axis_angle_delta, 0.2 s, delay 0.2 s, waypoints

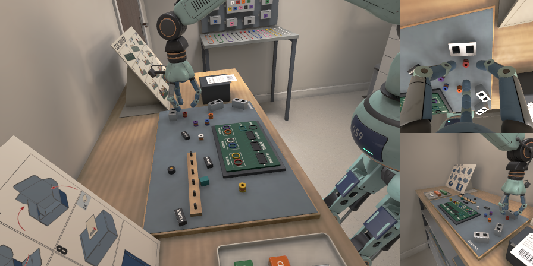R 601 -189 63, -1 1 -100, -64 -77 0, 45, tips 0 -30 147, 26 15 147, -26 15 147. Base. Camera 567 591 417, -1 -85 -52, -99 7 -9

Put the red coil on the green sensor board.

position: 0.1 0.1 -1.7; rotation: -0.15 -0.26 0.95 0.2; gripper: 2.1; thumb: 0.0 1.2 0.0; index: -1.1 -0.6 0.0; middle: 1.1 -0.6 0.0
base: 0.0 0.0 0.0
